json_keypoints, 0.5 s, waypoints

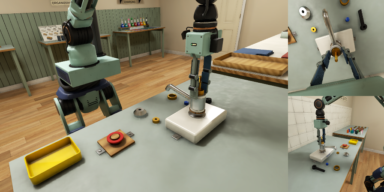R 589 153 137, 0 1 -100, 0 100 1, 47. Base. Camera 862 -307 374, -70 57 -44, 65 75 -6
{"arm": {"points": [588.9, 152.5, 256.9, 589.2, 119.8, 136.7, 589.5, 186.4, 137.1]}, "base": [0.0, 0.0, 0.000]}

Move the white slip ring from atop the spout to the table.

{"arm": {"points": [588.8, 152.5, 282.9, 589.2, 124.7, 162.8, 589.4, 181.6, 163.1]}}
